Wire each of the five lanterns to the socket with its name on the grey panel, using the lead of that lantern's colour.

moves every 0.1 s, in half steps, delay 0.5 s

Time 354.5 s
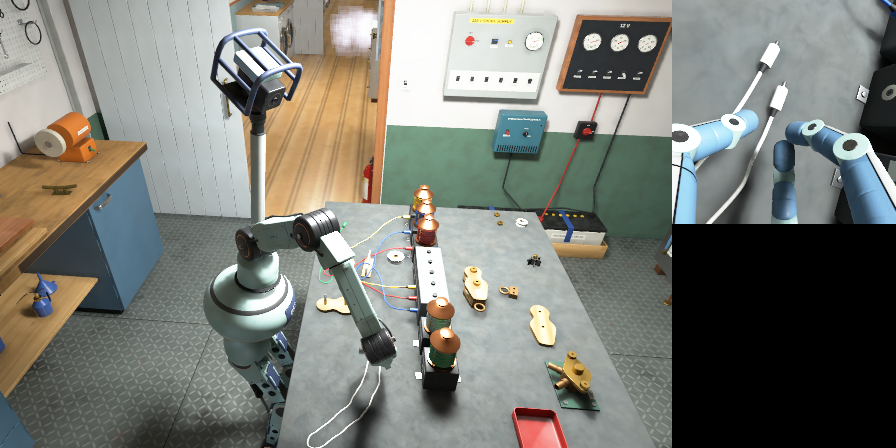C535 R538782481511582557599495488019t500468647i509505647m491505647e489679499

R507532537500498500500
R506540535
R503540523
R500532509
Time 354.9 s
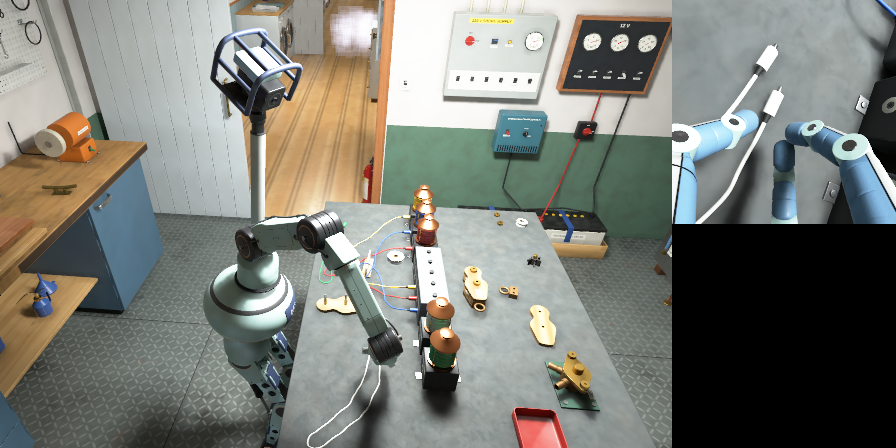C535 R540783483508582557600495492018t500468647i509505647m491505647e491680499

R499526503
R500518500
R500510500
R500506500
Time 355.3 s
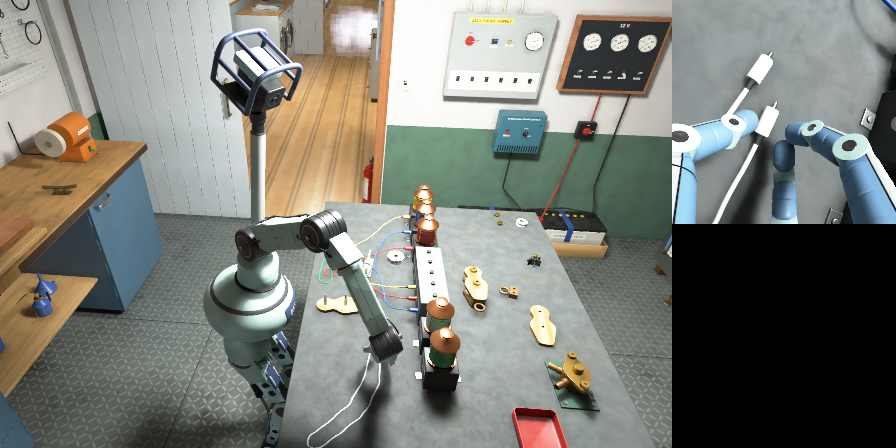C535 R541790490508582557600495493018t500468647i509505647m491505647e493681501

Rt500500499m497500501
Rm495499502
Rt500505500i496497500m503497501
R500506500t500504501
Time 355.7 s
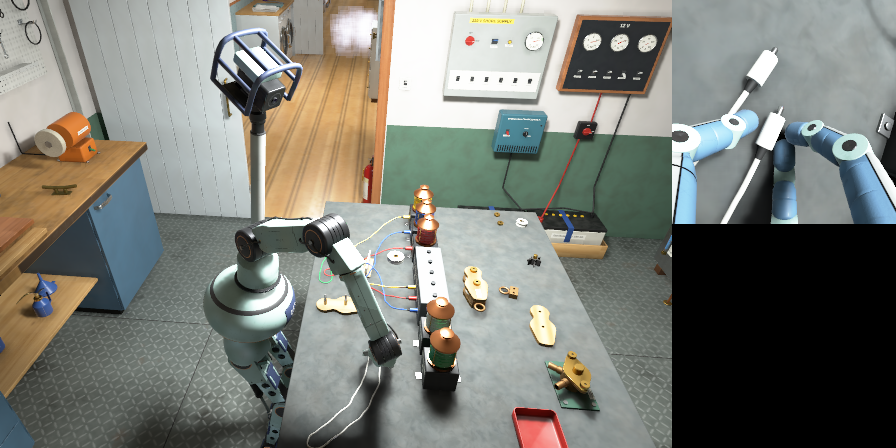C535 R541795491508581558600495493018t500468647i509505647m492505646e495684500

R500508500i495497500
Rt500505500
R503510501t500505500
R504512500t500505500
R503516501t500505500
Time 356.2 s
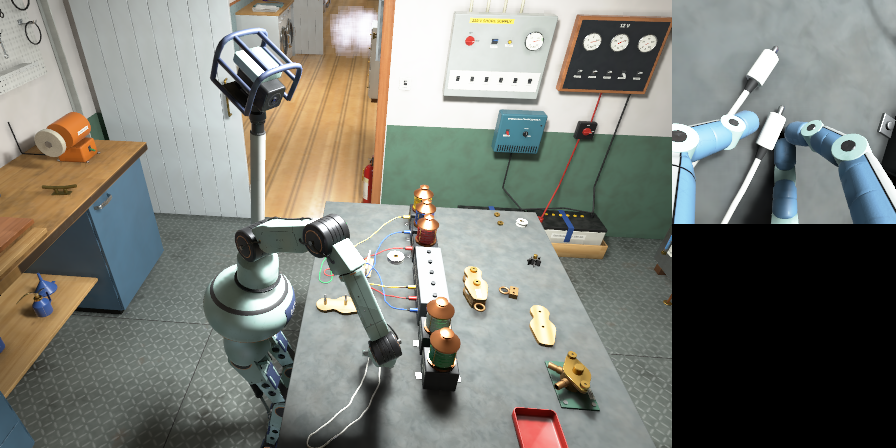C535 R541795491508581557600495493015t500470646i508504647m494504647e495684500

Rt500505500
Rt500505500
Rt500505498i489495494m507495496
Rt500515493i476488483m519488485
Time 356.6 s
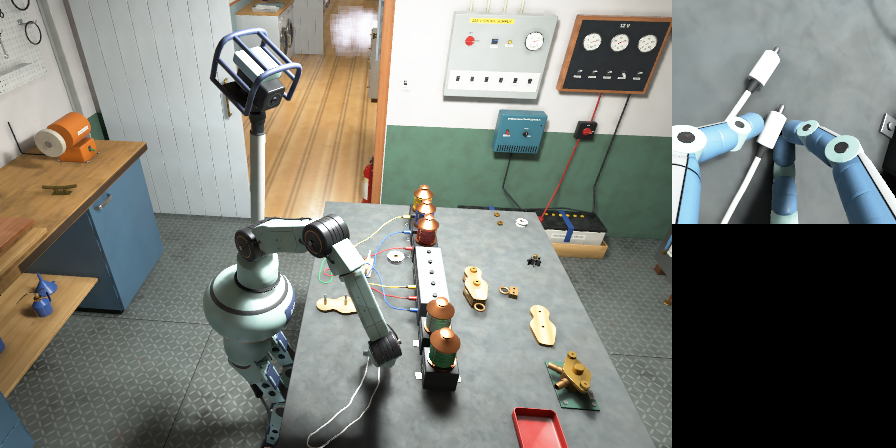C535 R541795491507581558600496493011t500473647i508503649m495503647e495684500

Rt500525487i466482470m530482473
Rt500527486i464482466m532482469
R505510502t500525488i465483469m530483472
R507500505t500523489i467484471m528484474
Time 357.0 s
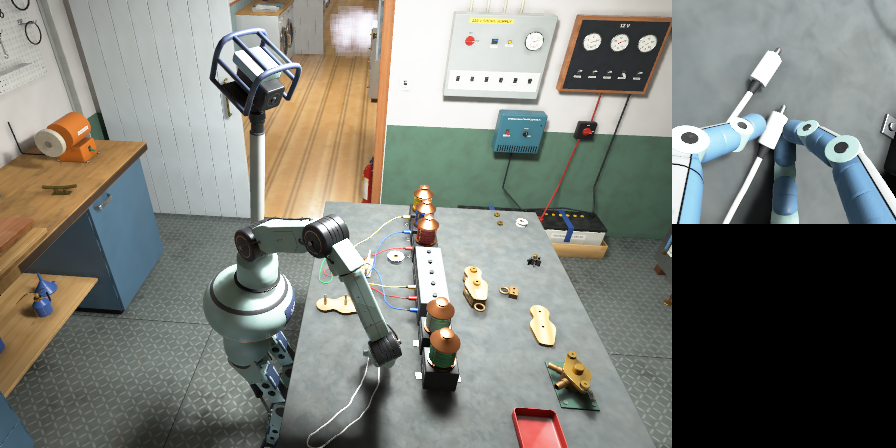C535 R540795491507581558600497493010t500475647i508503649m496503647e495685500

R509488509498502496500t500521490i468485473m527484475
R511472513499510498500t500520491i468485474m526484477
R509462513499520498500t500515494i474488482m521488484
R506466513499536498500t500513495i476490484m519489486
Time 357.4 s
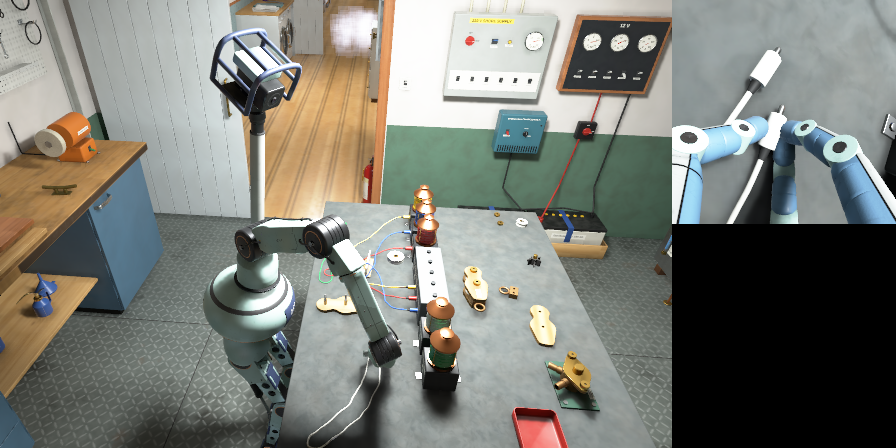C535 R540796491507581558600496493006t500477645i507501647m497502646e495685500

R505474511502550499500i477490484
R505480511502556499500m519489486
R505482511500558500500
R507484510501556502500
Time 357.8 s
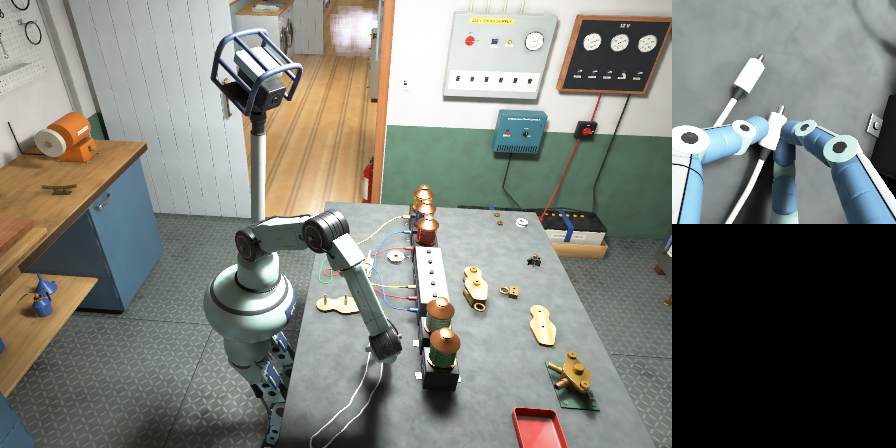C535 R543792493511582557599495488006t500478645i507501648m497502646e494682502

R510486511503558501500
R511490513500558500500m518489486
R512492514500556500500t500513495
R514494515500554500500
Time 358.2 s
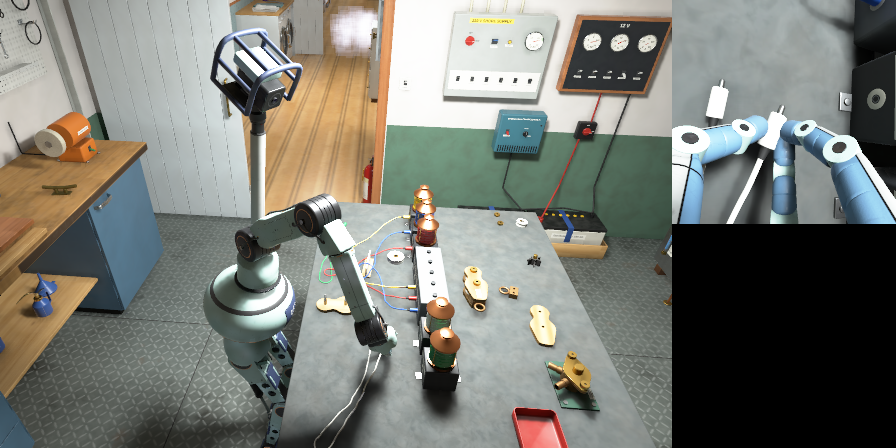C535 R544787496532581549588494452006t500477645i507501648m497502646e489672506

R515496513500554500500
R517500512500552500500
R518502513500550500500
R518504513500548500500
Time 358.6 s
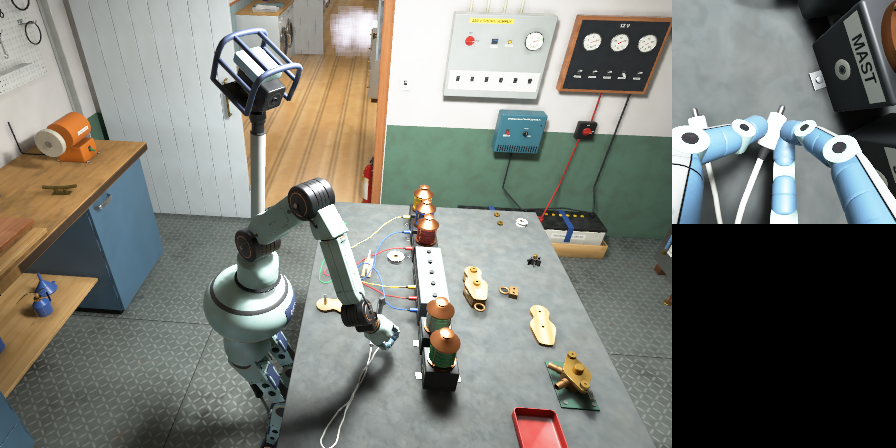C535 R547784498549581531559495419006t500477645i507501648m497502646e484663513

R517506512500540500500
R520510513500530500500
R522512513500520500500
R526514512499510498500
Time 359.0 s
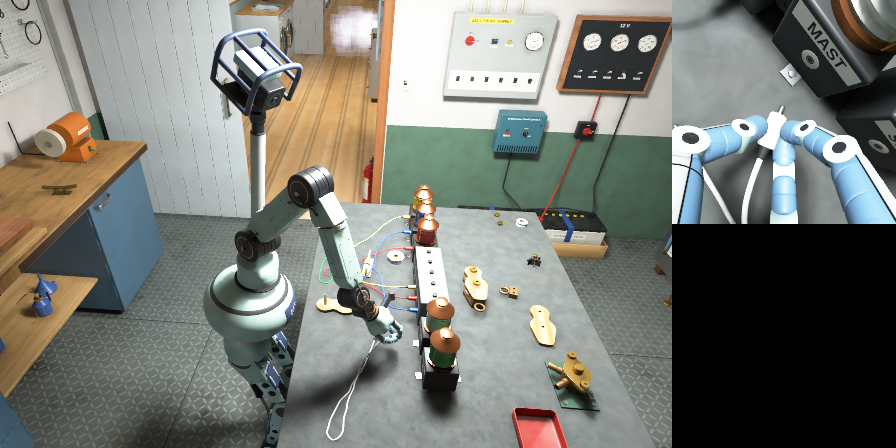C535 R551784500557581509523495403006t500477646i507501648m497502646e484658522

R524514508
R513508505
R504502503500500500500
hold
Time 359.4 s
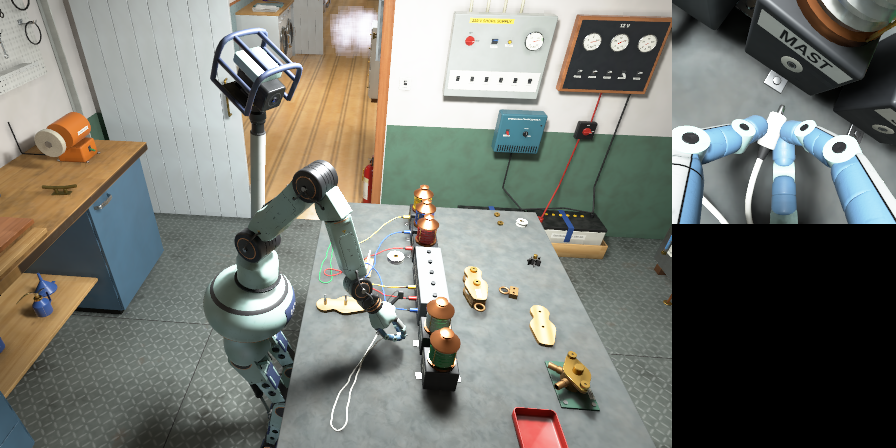C535 R555785503558582494496495400006t500477646i507501648m497502646e487657528

R500500500
R502500499t500514494m519489486
R511500499
R520500499501502497500m519489485
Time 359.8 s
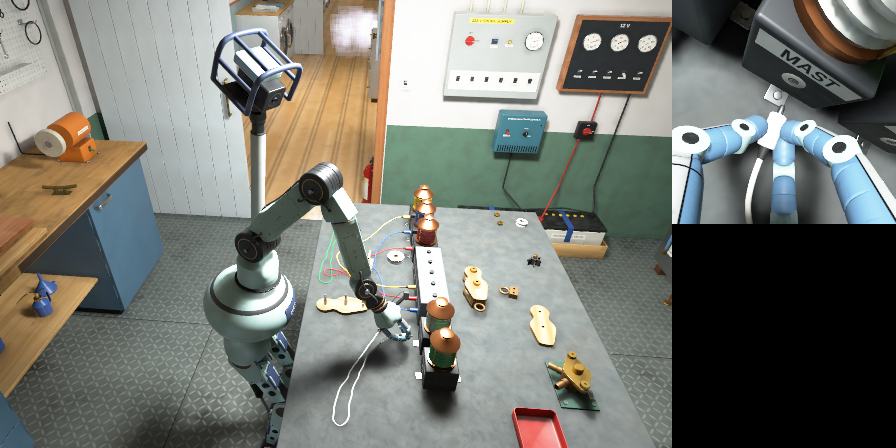C535 R559788504558581492493495400006t500477646i507501648m497502646e490659529

R522500500
R520498499501502497500
R513500500
R511500499
R508500498
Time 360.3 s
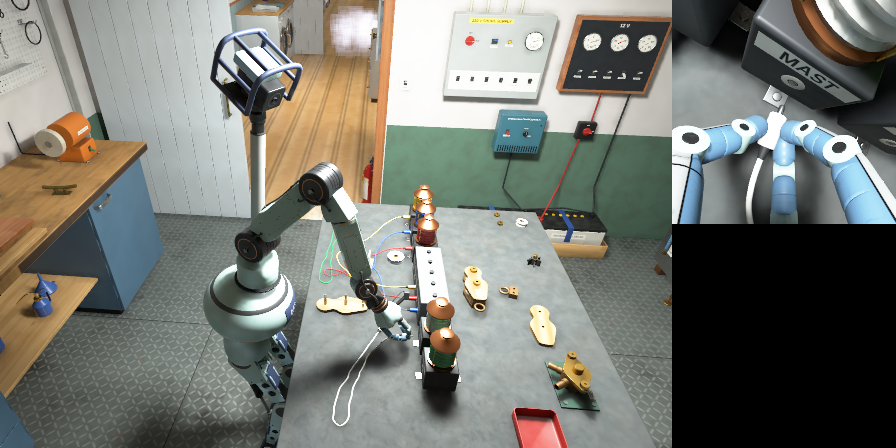C535 R560787504558581492493495400006t500477646i507501648m497502646e491660529

R506500499
R507500501
R509500500
R511500499t500516493i474488481m522487483
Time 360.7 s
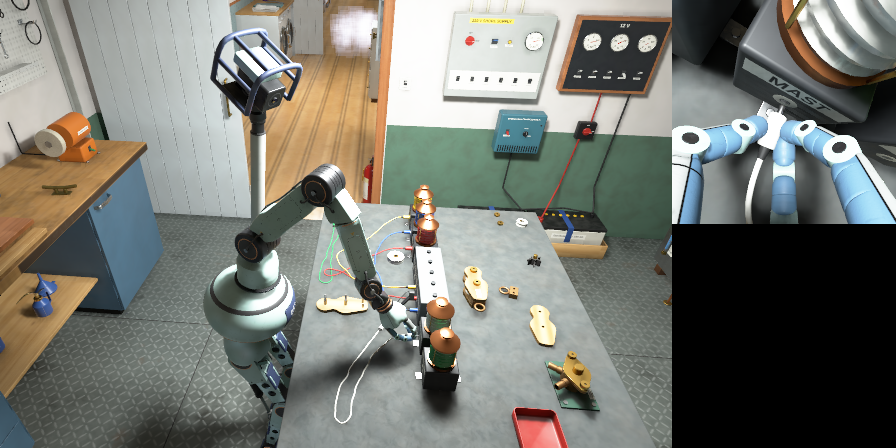C535 R564787504559580492492496400006t500477646i507501648m497502646e492661529

R511500499t500518491i472487478m524486480
Rt500520490i470486475m527485477
hold
R504500500i470486476
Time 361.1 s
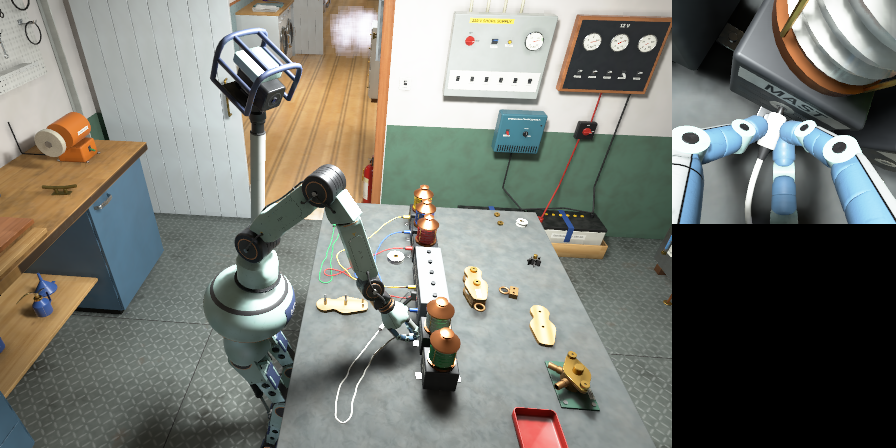C535 R565787504559580492492496400006t500477646i507501648m496502646e493661529

R501500502t500519491
R498500501
R498500501
Rt500517493i473487479m524486481
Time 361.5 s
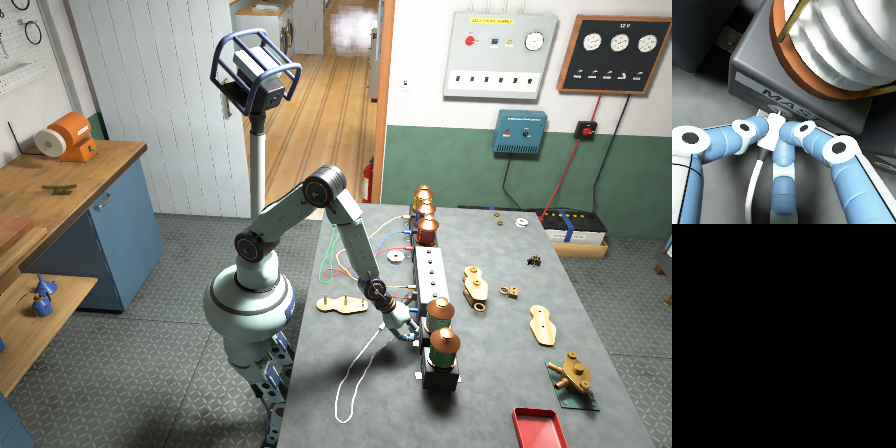C535 R566787504559580492492496400006t500478645i506501647m496502646e493662529

Rt500513495i477489484m519488485
hold
hold
Rt500491499i505505500m494503500
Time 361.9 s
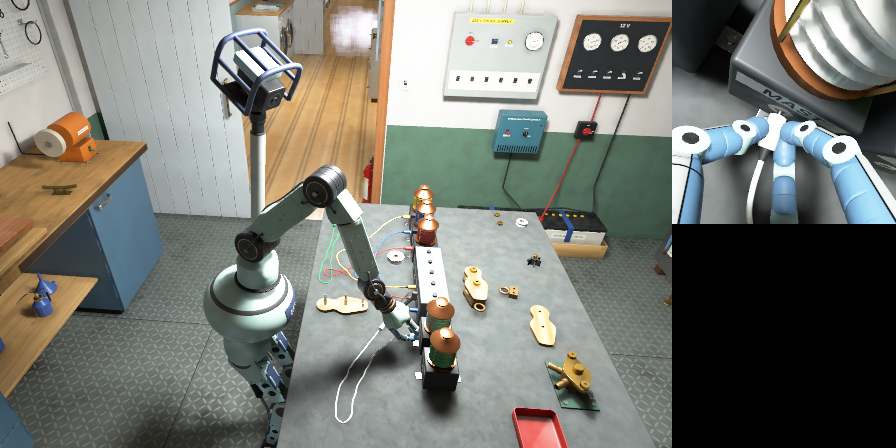C535 R566787504559580492492496400005t500478645i506501648m497502646e493662529

Rt500490499
Rt500491498i505506500m494503500
Rt500495500i502503499
Rt500500501i500501499
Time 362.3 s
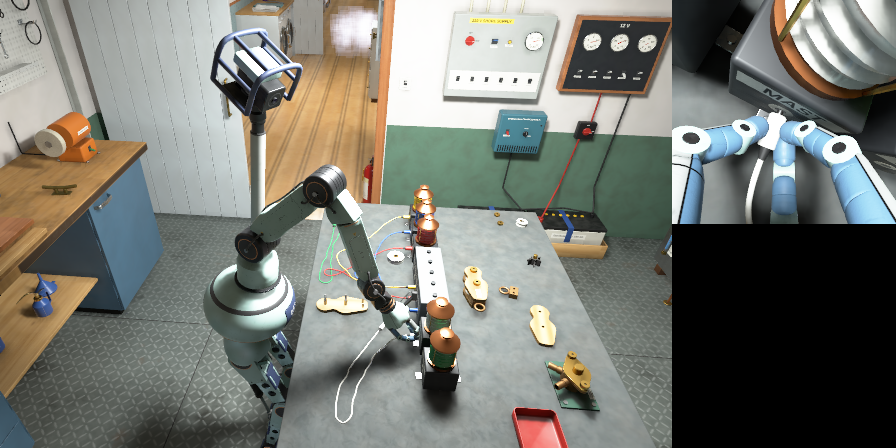C535 R566787504559580492492496400006t500477646i506501648m496502647e493662529

Rt500502502m499501500
hold
hold
Rt500501501
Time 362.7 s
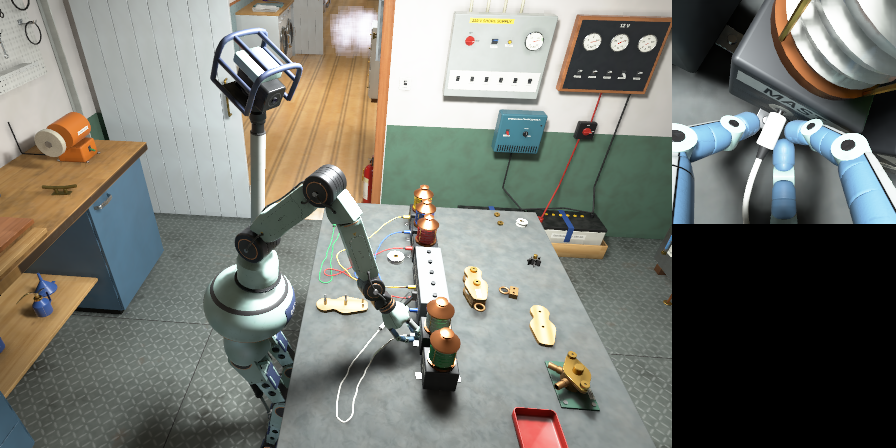C535 R566787504559580492492496400016t500470645i509504647m493504646e493662529

hold
hold
hold
R498502501
R497504499
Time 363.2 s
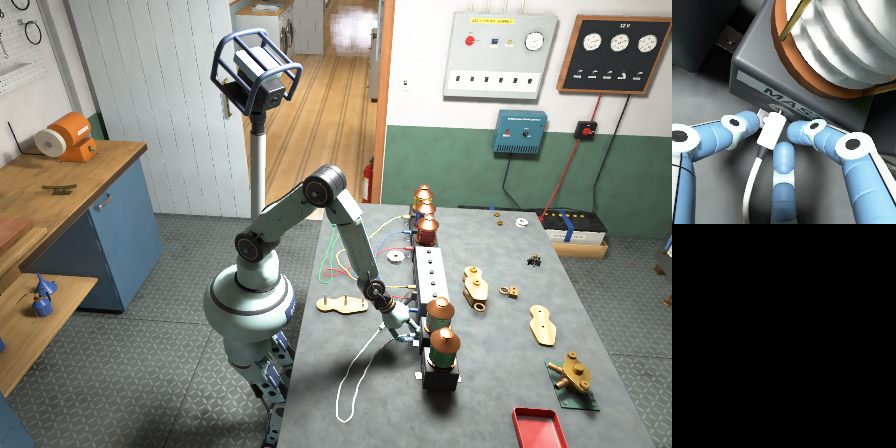C535 R566787504559580492492496400020t500470646i510506646m490506646e493662529

R498506501
R497506504
hold
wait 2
Rt500505500i496498500m504498500
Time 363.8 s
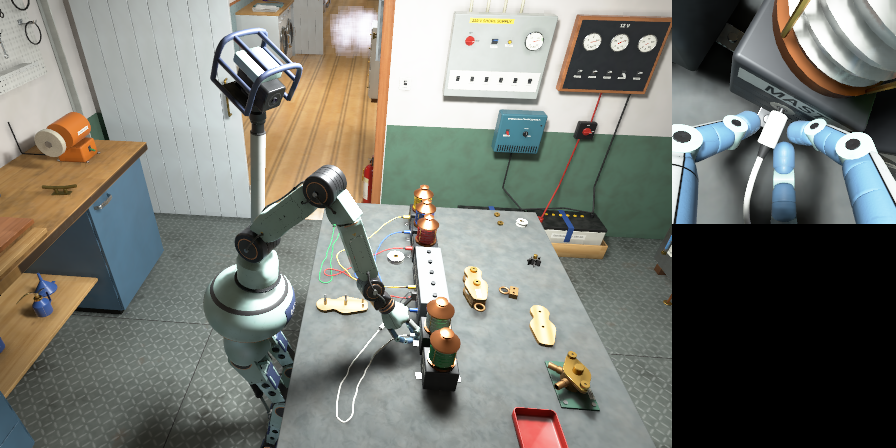C535 R565788504559580492492496400019t500470647i510506646m490506646e493662529

hold
Rt500505500i496498500m504498500
Rt500506500i495497500m504497500
Rt500505500i500499500m504498500
Rt500501500i498499499m502499499
Rt500514493i481489486m518489486
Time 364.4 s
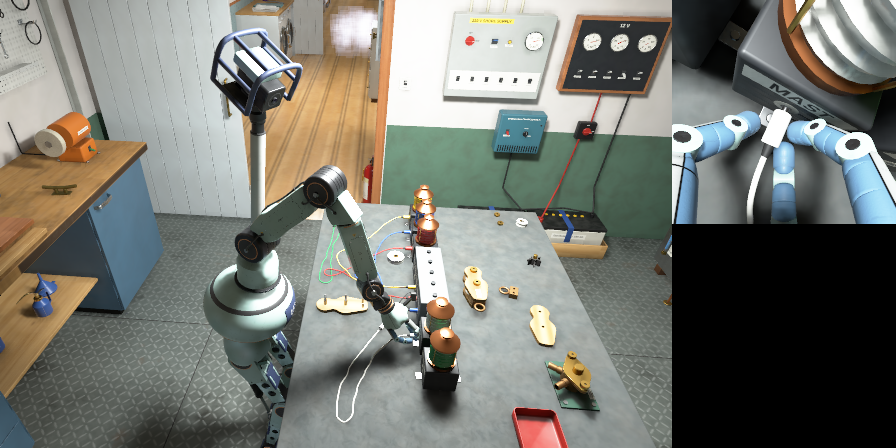C535 R565789504559580492492496400018t500471647i510506647m490506646e494662529

Rt500527484i467481469m532481469
Rt500536476i460477455m539477455
Rt500534477
R500500500t500535476i461477454m539478454
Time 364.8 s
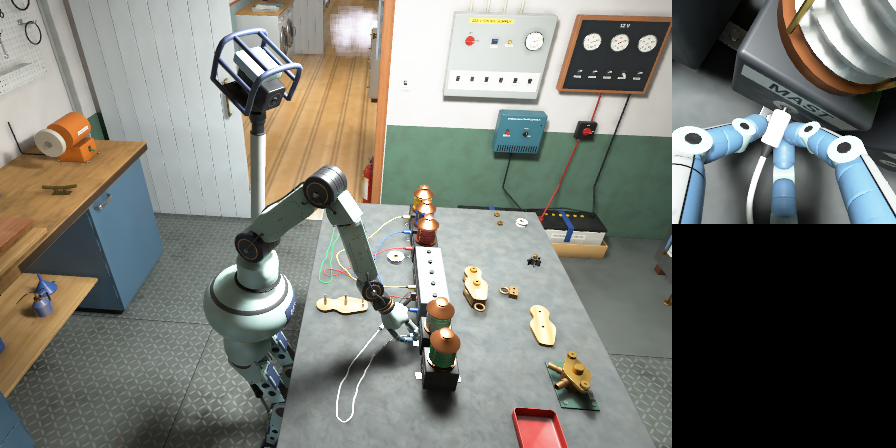C535 R565788504559580492492496400010t500477647i507504648m493504648e494662529

R502500499t500535476i461477453m539477453
R504500500i460476452
R509500500m539477452
R513500498
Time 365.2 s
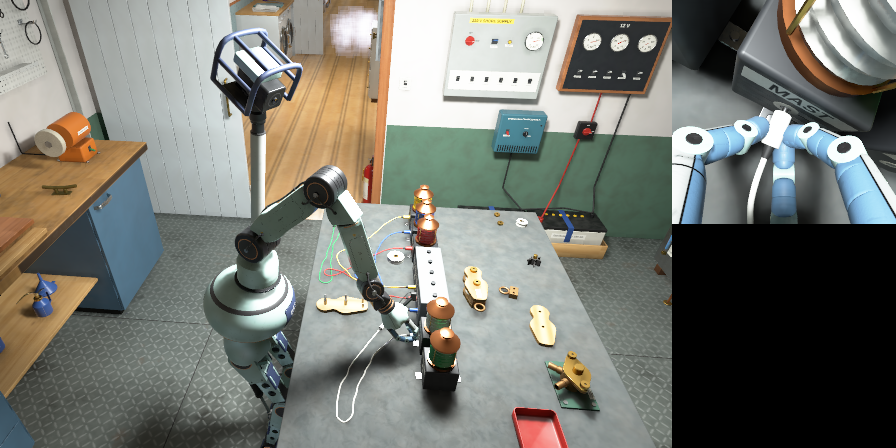C535 R565789504559580492492496400005t500479646i505503646m495503646e494662529

R517500498t500535476
R519500497
R519500497
R517500498
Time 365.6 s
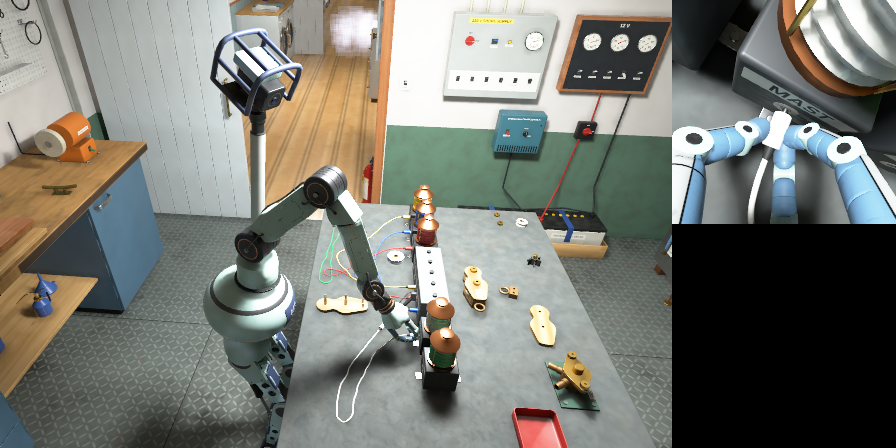C535 R565789504559580492492496400005t500480645i505503646m495503646e494662529

hold
hold
R510498497
R504498498
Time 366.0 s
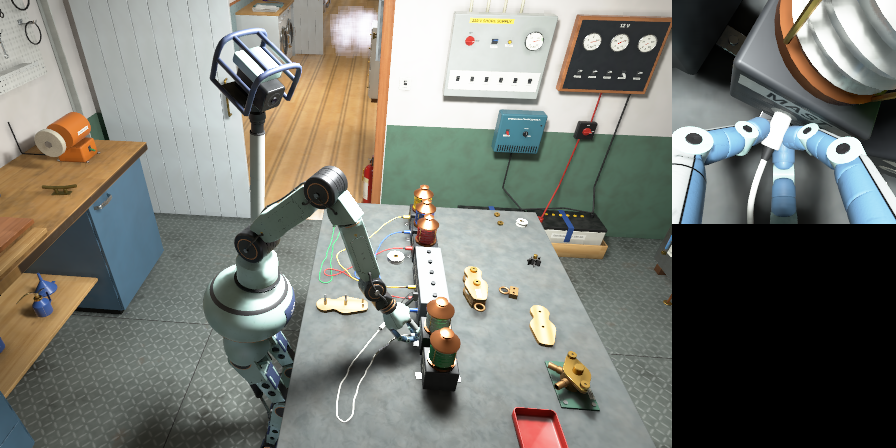C535 R567789504559581492492496400005t500480645i504503645m495503646e494663529

R502500499
R499498498
R499498498
R500500500
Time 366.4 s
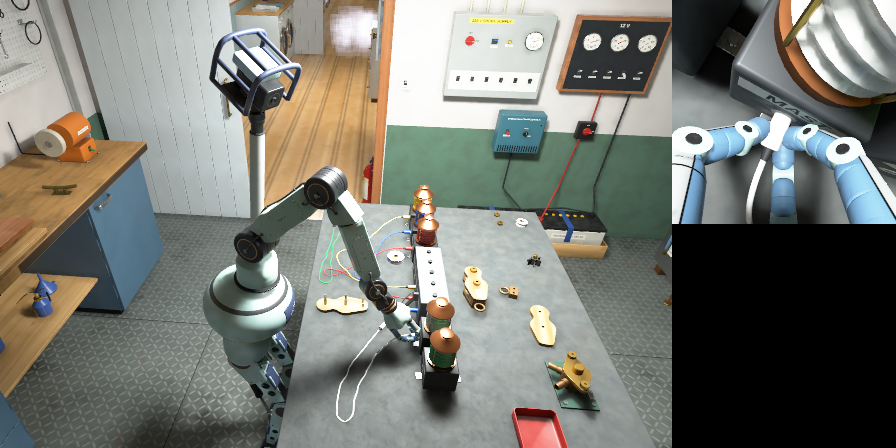C535 R567789504559581492492496400005t500480645i504503645m494503646e495663529

hold
hold
Rt500502496i489493491m512493491
Rt500479499i504502501m497502501
